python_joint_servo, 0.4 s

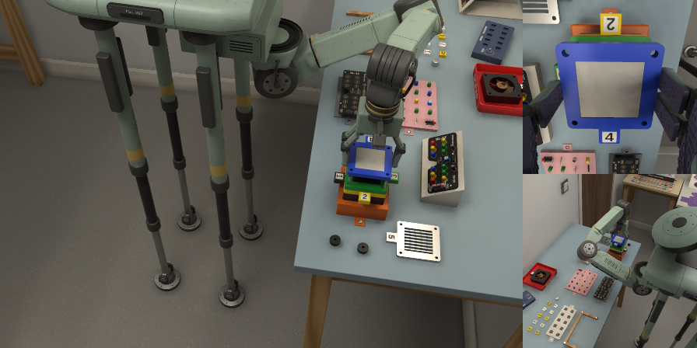R joints -18 113 61 112 57 105 -18, 488 -267 140, 0 0 -100, -100 -6 0, 89. Torso joints 549. Base. Camera 443 -1081 1025, -15 63 -77, 98 22 0
arm.servo_j([-0.318, 1.973, 1.071, 1.955, 0.991, 1.836, -0.307])
arm.gripper.move(0.089)
torso.move(0.549)
base.move(0.000, 0.000, 0.000)

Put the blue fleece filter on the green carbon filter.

arm.servo_j([-0.322, 1.961, 1.085, 1.977, 1.004, 1.820, -0.312])
arm.gripper.move(0.082)
